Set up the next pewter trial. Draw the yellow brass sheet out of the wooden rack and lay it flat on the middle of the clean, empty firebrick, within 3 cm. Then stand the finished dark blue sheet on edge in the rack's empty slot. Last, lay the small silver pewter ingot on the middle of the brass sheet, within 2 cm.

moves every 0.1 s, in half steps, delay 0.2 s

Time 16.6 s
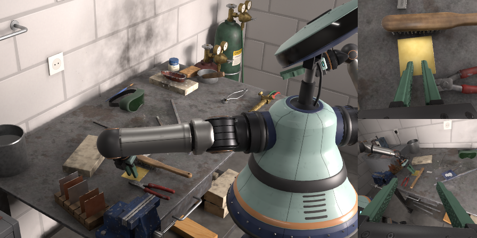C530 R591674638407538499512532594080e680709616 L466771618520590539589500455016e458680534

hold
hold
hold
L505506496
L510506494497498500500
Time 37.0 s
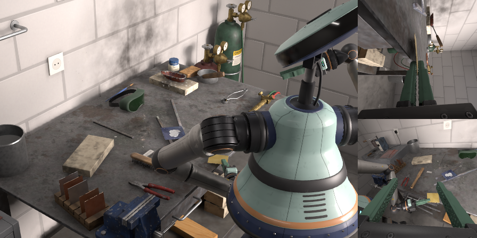C530 R591674638407538499512532594080e680709616 L550769641489517598498401517001e493724578

L500488500
L500474500
L500460500
L498448501e482480510
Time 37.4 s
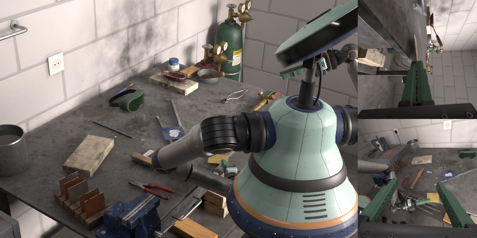C530 R591674638407538499512532594080e680709616 L550768641489517598498402517000e493724578

L500448500e484478512
L500456500
L500472500
hold
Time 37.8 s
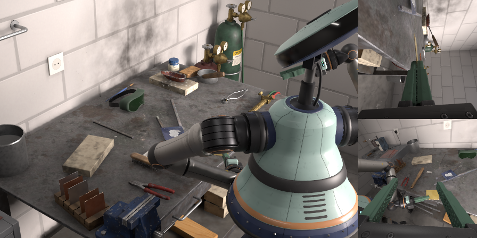C530 R591674638407538499512532594080e680709616 L550758641490518598498402517000e490720580

hold
hold
L479496500500498500500
L453492501497494500500
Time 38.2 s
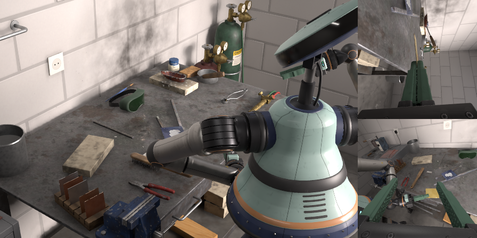C530 R591674638407538499512532594080e680709616 L550754641489517598498402517000e489719580

L420488502494492500500
L399484502493490501500e434448467
L382482501491488502500e429436458
L378482502491486502500e433436447
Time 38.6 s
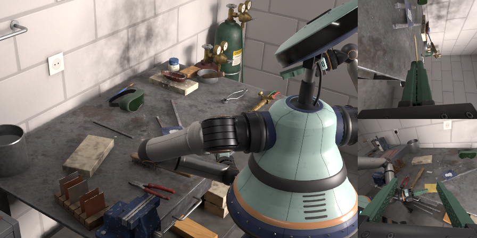C530 R591674638407538499512532594080e680709616 L537753641485520597497402520000e482715576

L371480503493484501500e439436439
L372480502493486501500e447434435
L372480502491486502500
L377480501490486501500
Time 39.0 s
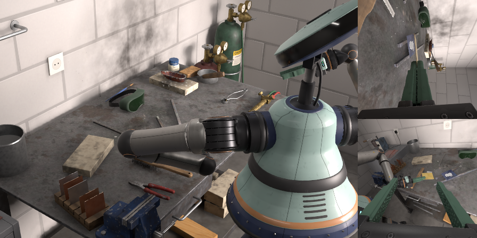C530 R591674638407538499512532594080e680709616 L510749642475526593496404526000e468701566

L374478500490484501500
L374480500491486502500
L374482500491486502500
L374484500493486501500
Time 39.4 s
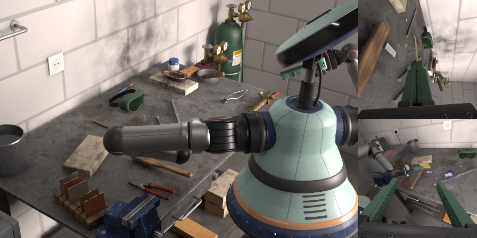C530 R591674638407538499512532594080e680709616 L483744643465533588494406533000e460688550

L372490502493486501500
L372498502493488501500
L377512501493490501500
L378524499496492501500
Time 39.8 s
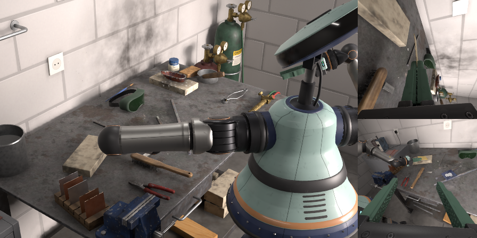C530 R591674638407538499512532594080e680709616 L455742644457538582491408538000e458681539

L389536500496494501500e499502517
L409544502
L447542503498498501500
L480542499
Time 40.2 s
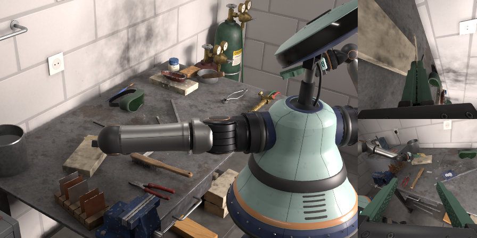C530 R591674638407538499512532594080e680710616 L430748644452540578490409540000e458681539

L497524500
hold
hold
hold
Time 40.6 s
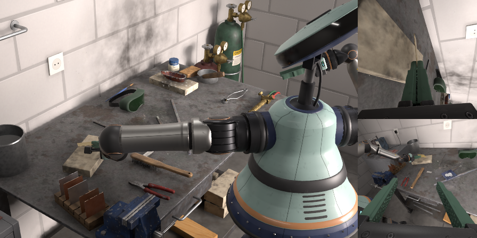C530 R591674638408538499512532594080e680709616 L425755644452541578490409541000e458683544

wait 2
L504504502
L505506503
L503508503
L503508503
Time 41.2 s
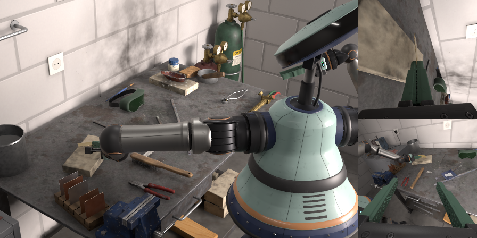C530 R591674638407538499512532594080e680709616 L426755645452541578490409541000e458684544

L503508503
L501508502
L500508500
L500508500
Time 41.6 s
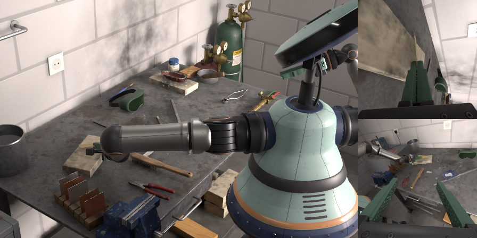C530 R591674638407538499512532594080e680710616 L426757645452541577490409541000e458685545

L500510500
L502512499
L500498500
hold
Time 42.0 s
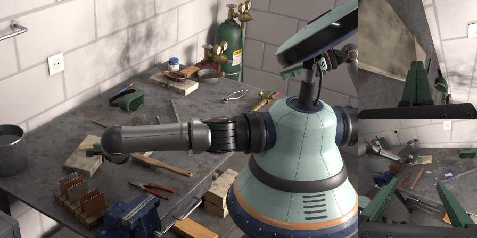C530 R591674638407538499512531594080e680709616 L426758645451540578490409540000e459685546

hold
hold
hold
hold
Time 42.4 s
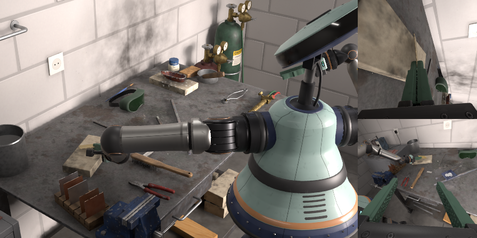C530 R591674638407538499512532594080e680710616 L426758645452540578490409541000e459685546

L500500500500500500524
hold
hold
hold
hold
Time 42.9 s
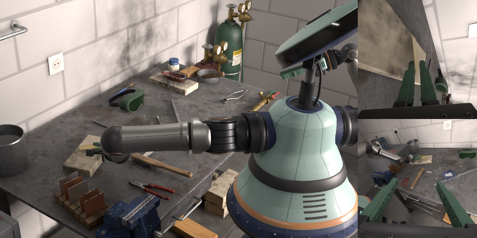C530 R591674638407538499512532594080e680709616 L426758645452541578490409541014e459685546

hold
L503500497
L505500493
L507500484
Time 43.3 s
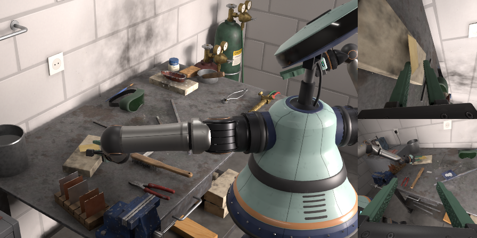C530 R591674638407538499512532594080e680709616 L426758645452541578490409541024e459685546

L509500477
L512500471
L514500470
L514500467
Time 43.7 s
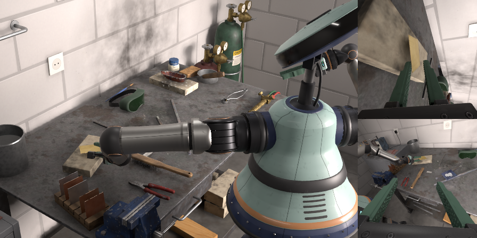C530 R591674638407538499512532594080e680710616 L428758641452541577490409541024e458684543

L514498470
L510488475500500500506
L509476479
L505460485502500499532
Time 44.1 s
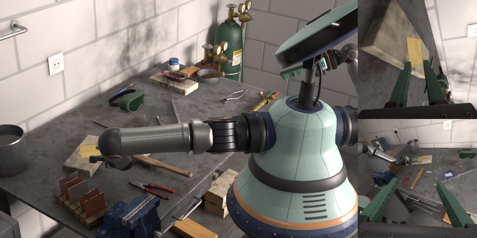C530 R591674638407538499512532594080e680710616 L431758635452541578490409541024e458683538

L503446492
L502444496
L502454499
L500470500
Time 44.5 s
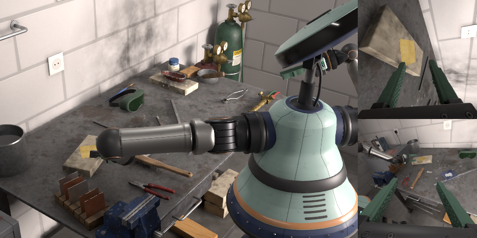C530 R591674638407538499512532594080e680710616 L432748632452540578489409540053e458678531

L501488502
hold
L500500500
hold
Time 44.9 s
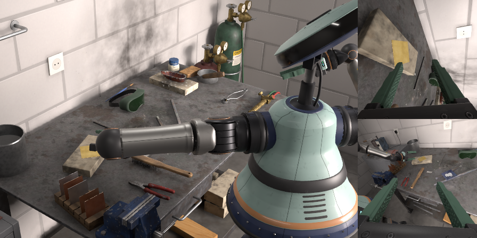C530 R591674638407538499512532594080e680710616 L432743632452540578489409541060e459676527

L511500506500502500500
L528500518500504500500
L553502537500506497500
L578502554502510496500
L599502566505512496500
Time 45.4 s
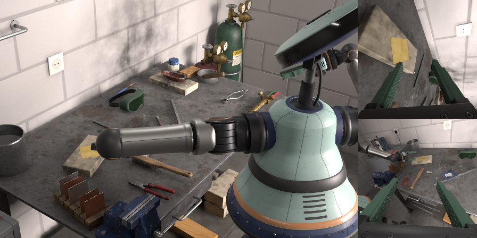C530 R591674638407538499512532594080e680710616 L435743633453540578490409541060e458677528

L606502568505514496500
L608502571502514496500e502522570
L611500574502514496500e507520581
L611500574505514496500
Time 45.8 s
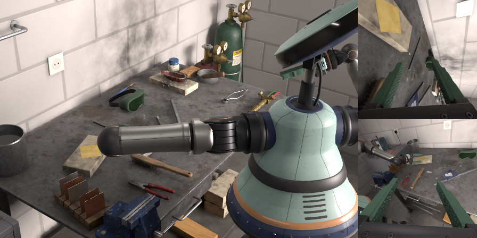C530 R591674638408538499512532594080e680709616 L455743646461540583490409539060e458681539

L612504572505516496500
L609512572503514495500
L607526569502512496500
L595544561503510497500e542538583
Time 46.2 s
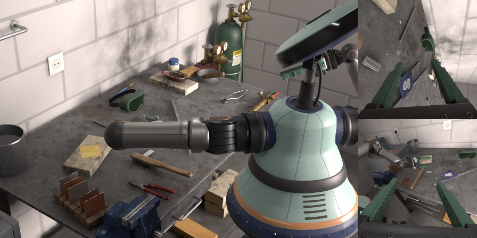C530 R591674638408538499512532594080e680709616 L479743662472539588492408538060e461687556

L578560551503508497500
L558560537
L539550524
L520530511500502500500
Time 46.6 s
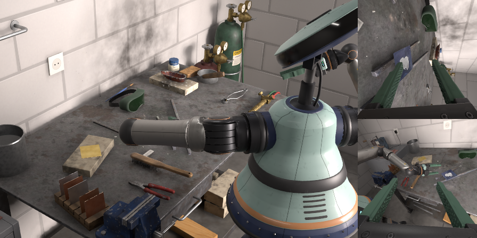C530 R591674638408538499512532594080e680709616 L500752675479538590492407537060e470696574

hold
hold
hold
hold
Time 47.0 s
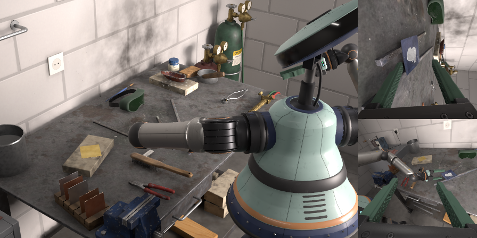C530 R591674638408538499512532594080e680709616 L506760678480538591492407537060e475701579

L498500501
L498504504
L500506506500498500500
L497508505
L497508505
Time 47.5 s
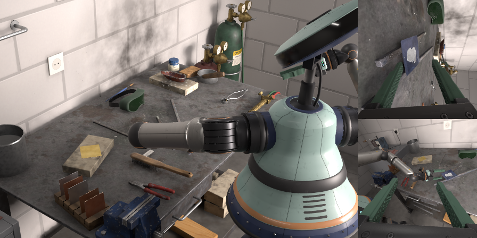C530 R591674638407538499512532594080e680710616 L505760679481538591492407537060e475701579

L500508506
L498510504500498500500
L498510501
L500510500
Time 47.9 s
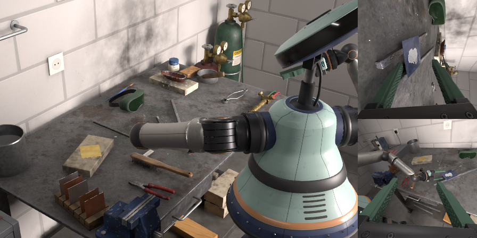C530 R591674638407538499512532594080e680710616 L505762680480538590492407537060e476702580

L500510500
L500500500
hold
hold
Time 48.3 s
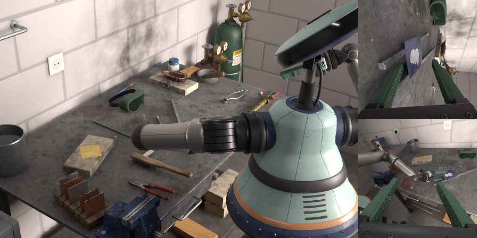C530 R591674638407538499512531594080e680709616 L505763680479537590492407536059e477703580

hold
hold
hold
L498500507
L496500514
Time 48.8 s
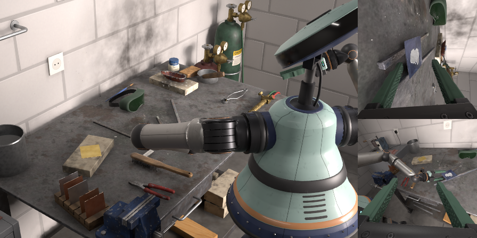C530 R591674638407538499512532594080e680710616 L505763680479538590492407537059e477703580

L495500522
L495500525
L494500524
L494500518500500500492
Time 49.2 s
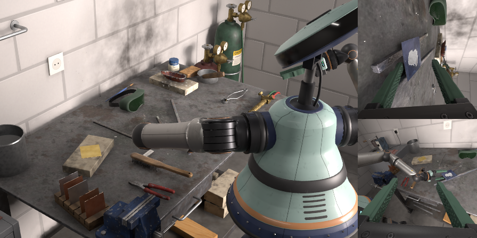C530 R591674638407538499512532594080e680710616 L504763683479538590492407537060e478703581

L498492513
L500484506502500499460
L501488502502500499460
L500494500500500500460
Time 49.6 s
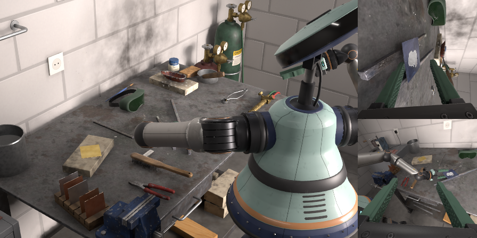C530 R591674638408538499512532594080e680710616 L503762687479538590492407537047e479703583

L498498501500500500466
L498500501
hold
hold
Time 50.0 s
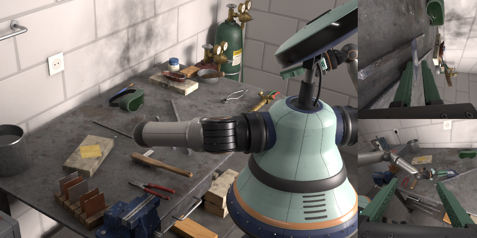C530 R591674638407538499512532594080e680710616 L503761687479538590491407536011e478702583

hold
L502500499
L502492499
L500480500
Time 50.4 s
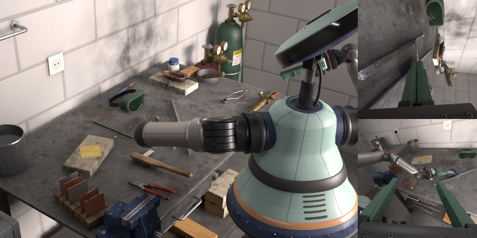C530 R591674638407538499512532594080e680710616 L503761687479537590491407536000e479702583

L498460501
L500448500
L500446500e485468497
L500454500e489468502
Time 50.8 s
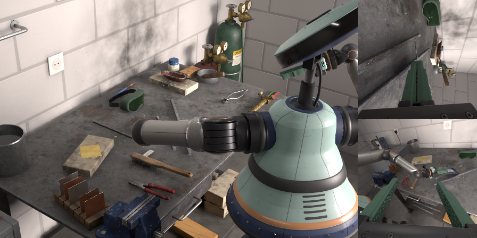C530 R591674638407538499512532594080e680710616 L503755687479538590491407536000e477700582

L500472500e493480501
Le497498497
hold
hold
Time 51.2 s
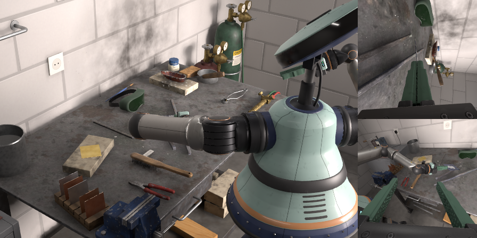C530 R591674638407538499512532594080e680710616 L503747687479538590491407537000e474694582

L490492485496498498500
L477484464490496495500
L461472439485492492500
L452466420482490489500
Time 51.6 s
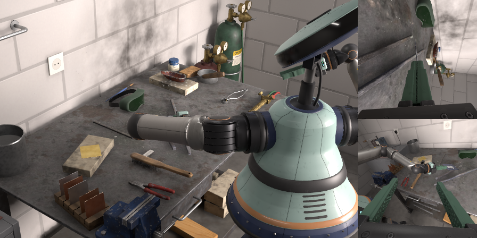C530 R591674638407538499512532594080e680709616 L502746685479540589490408539000e474694581

L445462408478490487500
L438462400475488487500
L437462396474488485500
L438466395474488485500
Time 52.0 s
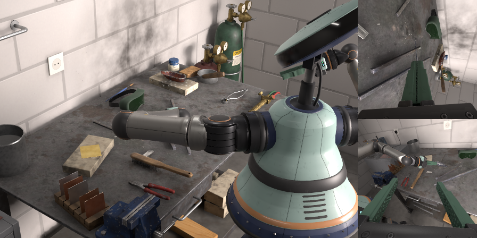C530 R591674638407538499512532594080e680710616 L491739667477554581480416551000e464685567

L438468395474488485500
L438470395474488485500
L437474393474488485500
L436476392474488485500
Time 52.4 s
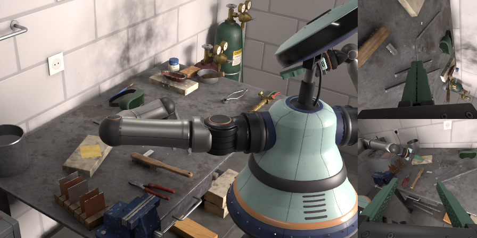C530 R591674638407538499512532594080e680710616 L477731644476571566466430563000e458677545

L437480390473488484500
L436482389473486484500e519504421
L435484387473486484500e522510428
L436486389473486484500e521510442
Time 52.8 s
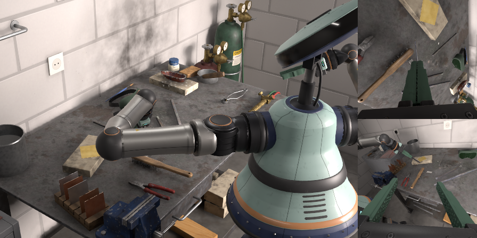C530 R591674638407538499512532594080e680710616 L463726621480585549453448572000e459674524

L436488389471488485500e519508452
L433492386471488485500e517504462
L435494387473486487500e515502469
L436496386471486485500e512500477
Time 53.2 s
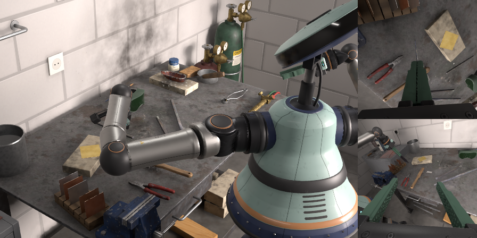C530 R591674638407538499512532594080e680709616 L449723597486595529442469575000e464676510

L443496396474488485500e508502485
L449496407478490487500e505498490
L460496429482492492500
L474498454488494495500
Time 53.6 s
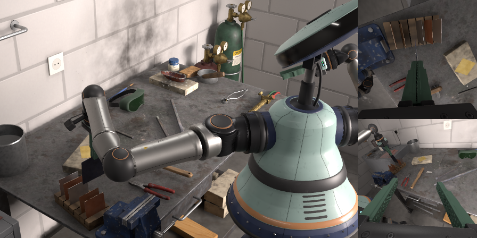C530 R591674638407538499512532594080e680709616 L436722574495599509433490573000e467677504

L486500478493496498500
hold
hold
hold
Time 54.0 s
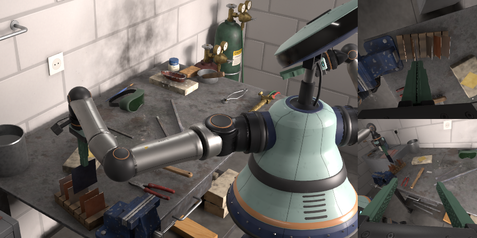C530 R591674638407538499512532594080e680709616 L431722566499600502430498571000e467676503

L497516508
L493536514498502501500
L493554514
L495562510
L497554505
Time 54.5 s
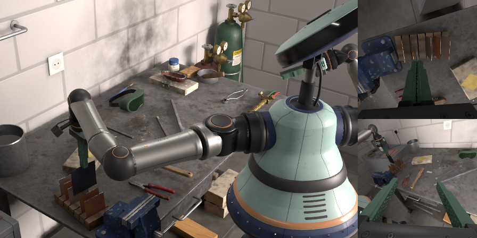C530 R591674638407538499512532594080e680709616 L430725567498600501430498571000e466676504

L500540503
L500518500
hold
L500500500
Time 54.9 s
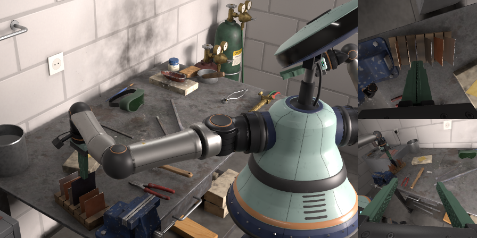C530 R591674638408538499512532594080e680709616 L429737569498600501430498572000e466675505

hold
hold
L502504499
L502508499
L502510499502500499500
